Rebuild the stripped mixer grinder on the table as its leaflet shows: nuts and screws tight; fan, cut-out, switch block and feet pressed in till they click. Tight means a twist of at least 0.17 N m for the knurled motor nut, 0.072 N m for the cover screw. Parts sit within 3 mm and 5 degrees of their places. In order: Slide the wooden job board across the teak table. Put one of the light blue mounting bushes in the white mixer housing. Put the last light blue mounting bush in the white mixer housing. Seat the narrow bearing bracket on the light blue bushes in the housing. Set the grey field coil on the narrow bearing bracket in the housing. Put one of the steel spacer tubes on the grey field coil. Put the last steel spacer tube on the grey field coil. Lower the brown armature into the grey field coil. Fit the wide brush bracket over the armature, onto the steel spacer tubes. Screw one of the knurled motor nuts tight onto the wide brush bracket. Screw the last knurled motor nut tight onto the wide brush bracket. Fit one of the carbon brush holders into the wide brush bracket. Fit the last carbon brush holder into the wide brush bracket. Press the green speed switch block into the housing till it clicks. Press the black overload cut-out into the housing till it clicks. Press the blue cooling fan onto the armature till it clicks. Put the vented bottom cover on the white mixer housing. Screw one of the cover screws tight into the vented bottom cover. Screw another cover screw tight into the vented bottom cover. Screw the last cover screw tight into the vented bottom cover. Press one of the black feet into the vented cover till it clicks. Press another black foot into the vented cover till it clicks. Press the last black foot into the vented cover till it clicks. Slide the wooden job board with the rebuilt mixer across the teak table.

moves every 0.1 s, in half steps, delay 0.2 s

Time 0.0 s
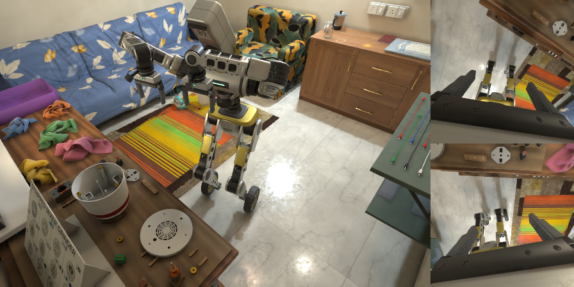C542 R427648491500600500412500547110e395605555 L482642464500600500412500547110e551599447

hold
R500494500 L500494500
R500480500e500482500 L500480500e500482500
R500464500e500464500 L500464500e500464500
R500456500e500454500 L500456500e500454500
R500458500e500456500 L500458500e500456500
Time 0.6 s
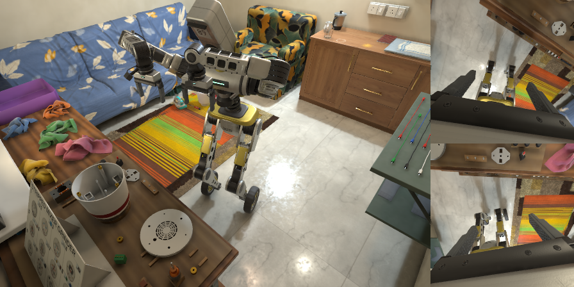C542 R427645491500600500412500547110e395604555 L481639464500600500412500547110e551598447

R500466500e500462500 L500466500e502462499
R500482500e500478500 L500482500e501478497
hold
hold
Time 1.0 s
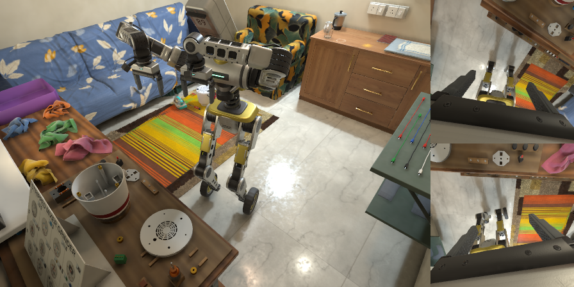C542 R427637491500600500412500547110e395594555 L482631464500600500412500547110e551589447

R500500500
hold
hold
B505500500
B515500500
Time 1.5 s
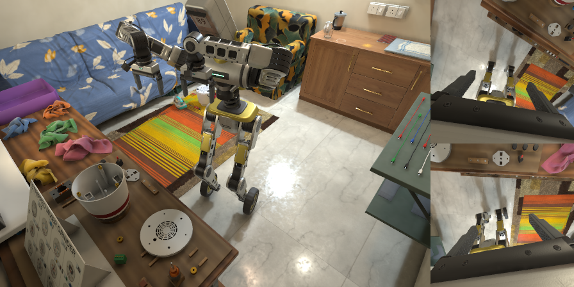C542 R427637491500600500412500547110e395594555 L482631464500600500412500547110e551588447

B528500500
B540500500
B550500500
B557500500
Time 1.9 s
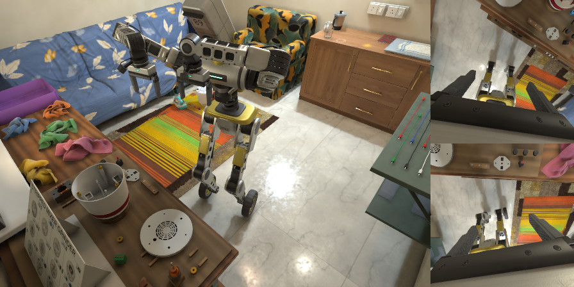C542 R424636484500600500412500547110e393594550 L478631457500600500412500547110e548588442

B562500500
B565500500
B565500500
B562500500
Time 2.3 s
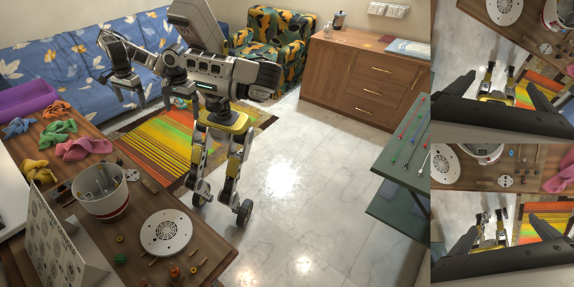C542 R412637462500600500412500547110e381594529 L466631435500600500412500547110e537588421

B557500500
B550500500
B541500500
B529500500
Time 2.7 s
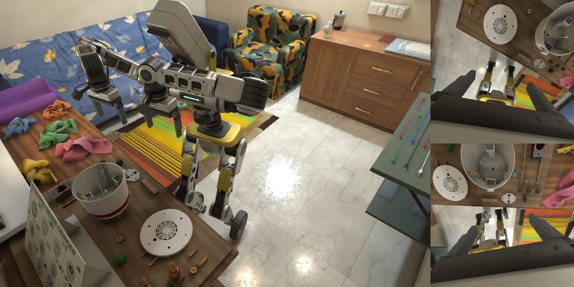C542 R399637439500600500412500547110e369594505 L454631412500600500412500547110e524588397

B517500500
hold
hold
hold
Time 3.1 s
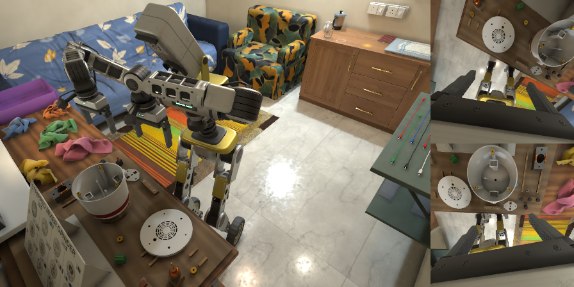C542 R394637429500600500412500547110e362594493 L448631402500600500412500547110e518588385

hold
hold
hold
hold
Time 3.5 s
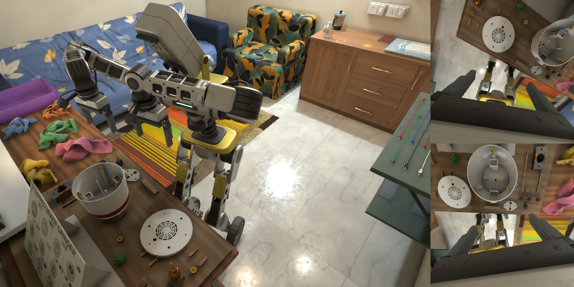C542 R394637430500600500412500547110e363594493 L449631403500600500412500547110e518588385

B500500497
B500500485
B500500468
B500500451
R497500502 L497500502 B500500440
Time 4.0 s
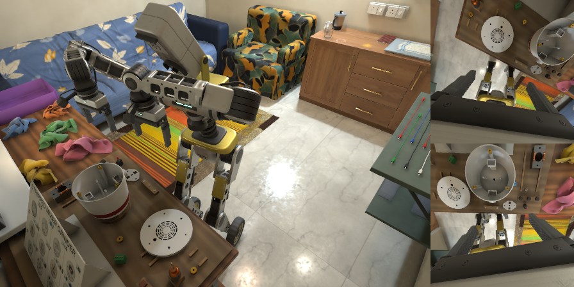C542 R393637432500600500413500550110e363594495 L447631403500600500413500549110e516588385

R499500503 B500500437
B500500443
B500500454
B500500471
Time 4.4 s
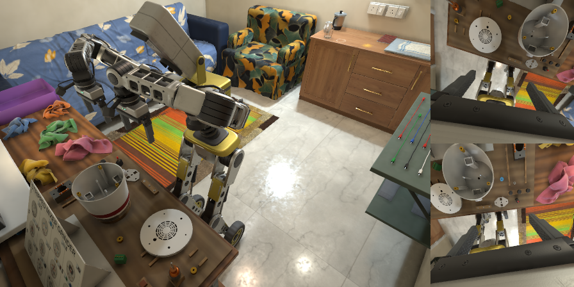C542 R386637448500600500423500564110e366594515 L433631411500600500423500564110e500588380

L502500499
R501500497 L503500498
hold
hold
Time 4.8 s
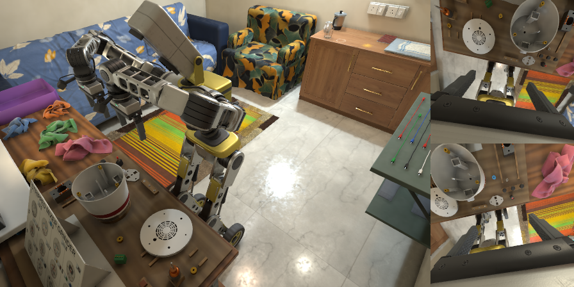C542 R383637455500600500428500569110e370594525 L428631414500600500428500569110e490588379

L498500501
hold
hold
R490524500500514500500
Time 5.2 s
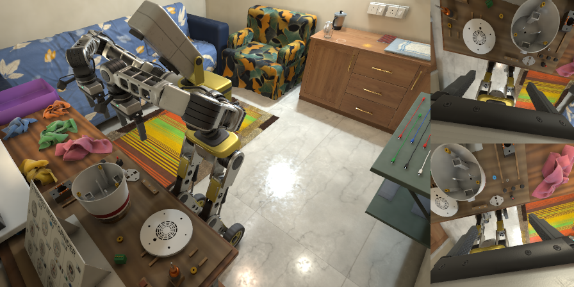C542 R384637455500600500428500569110e370594525 L429631414500600500428500569110e491588379

R480548499498532501494
R473564499499550503500
R470566499499562503495e493512505
R474558498501568504500
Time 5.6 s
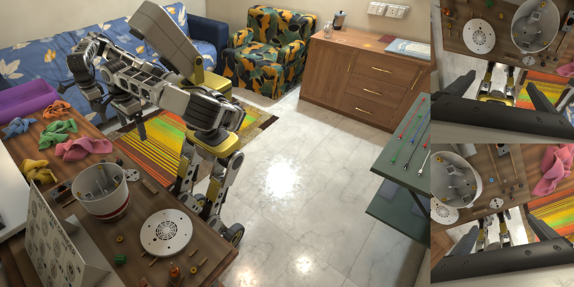C542 R381643455499600499439500580104e369596525 L429631414500600500428500569110e490588379

R480546499501570504496
R484536499501570504500
R486528500501570504496
R490522500501570504500
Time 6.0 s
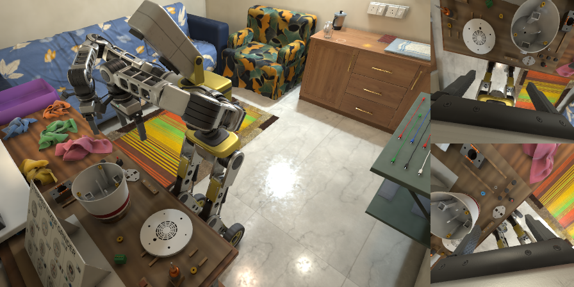C542 R376655454497600501486498599095e368598525 L429631414500600500428500569110e490588379

R492518498501570504496e498504489
R494514499501570504500
R494510499502570503495
R496508501502570503500
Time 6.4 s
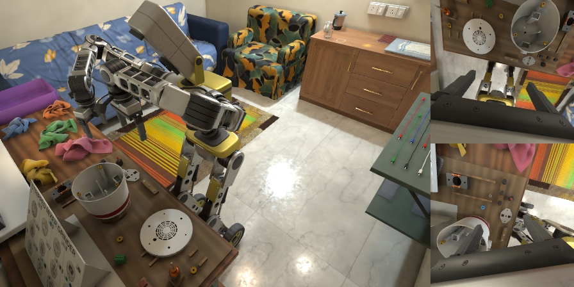C542 R373660454495600504537498593087e367598523 L429631414500600500428500569110e490588379

R497508499502570503496e495504486
R497508499502570503500
R497508499504570502496
R497508499504570502500e497504488
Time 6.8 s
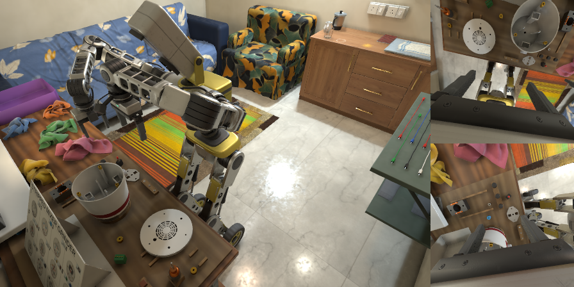C542 R373662454496600508578498562078e367598521 L429631414500600500428500569110e490588379

R497508499504568502496e494510492
R497508499503568501500
R499508498503570501495
R499508498503570501500e495508496
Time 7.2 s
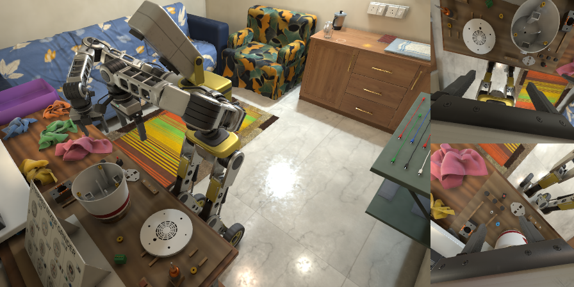C542 R372663454500599512599498516070e366599519 L429631414500600500428500569110e490588379

R499508498504570499496e492514498
R498508497503570498500
R498508497503570498496
R501510497503570498500e496512505
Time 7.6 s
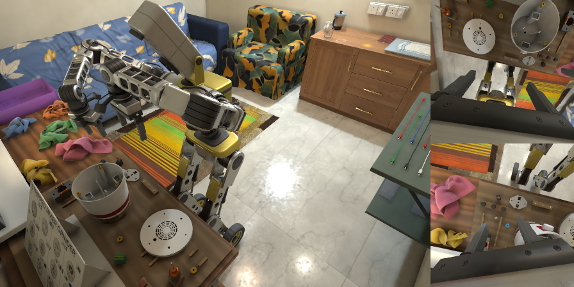C542 R372665454507599513593498464061e365600518 L429631414500600500428500569110e490588379

R499510496503570498496e493518507
R498514494503570498500
R497516492503568498496
R497522488503568498500e495516506
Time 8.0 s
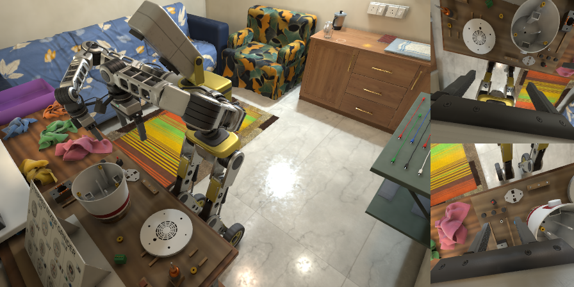C542 R371667453515598510563498423053e364603519 L429631414500600500428500569110e490588379

R494528485503570498500e492524506
R494538480501570497500e491524501
R493546476501570497496e488530501
R493560468501570497500e488534489
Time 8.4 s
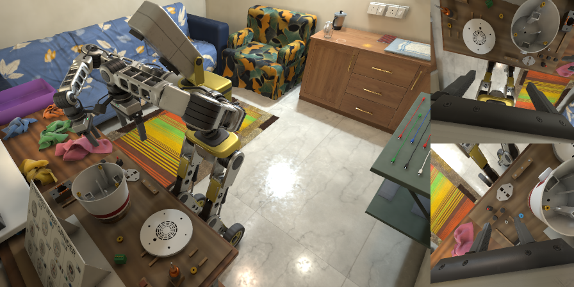C542 R371672450520598503517499401049e363606520 L429631414500600500428500569110e490588379

R490576461501568497500e489530476
R490590454501562497500
R488596447498558497500e487544460
R485600447498556497500e489552459
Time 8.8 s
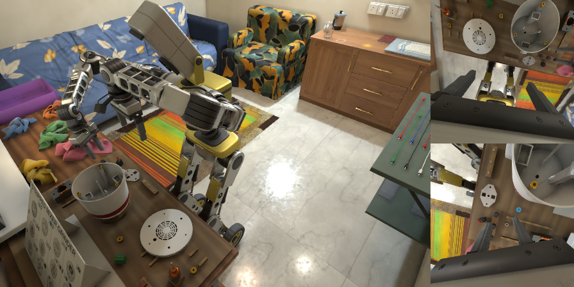C542 R368689441521597491462500408045e360614515 L429631414500600500428500569110e490588379

R487600449499554498500e493546451
R489588456497546499500e498534451
R491570465497538499500e500528461
R492552478497524499500
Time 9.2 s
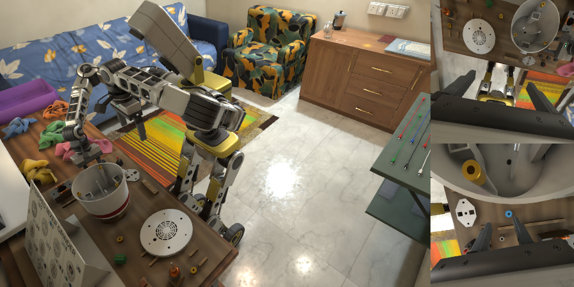C542 R366708431519597484432501426045e358622507 L428631414500600500428500569110e490588379

R498538489500510500500
R501520497
R499506498
hold
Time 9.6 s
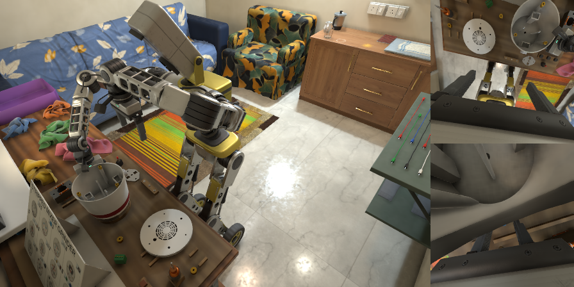C542 R365718428517597480422501437045e358628501 L429631414500600500428500569110e490588379

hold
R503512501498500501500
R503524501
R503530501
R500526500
